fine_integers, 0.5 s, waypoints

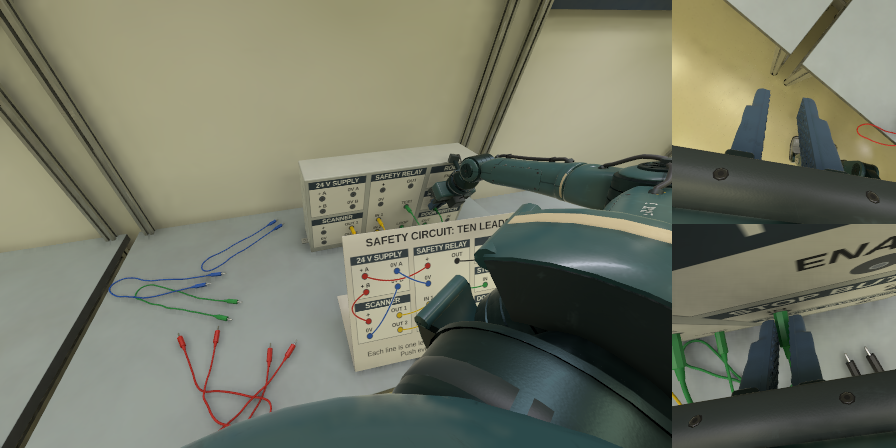R 368 -708 130, 44 -22 -87, -44 -90 0, 11. L 324 417 367, 46 1 -89, 1 -100 0, 25. Base. Head -41 40. Camera 93 -55 586, 58 -50 -64, -65 -76 0
36790,-70847,13024,28571,-6653,7523,1064,32448,41716,36742,-30471,-162,-7471,2465,0,0,0,-7118,6987

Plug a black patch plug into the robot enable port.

36845,-70847,13085,28469,-6625,7759,2164,32573,41670,36718,-30433,-157,-7488,2464,-12,-31,-2,-7115,6988
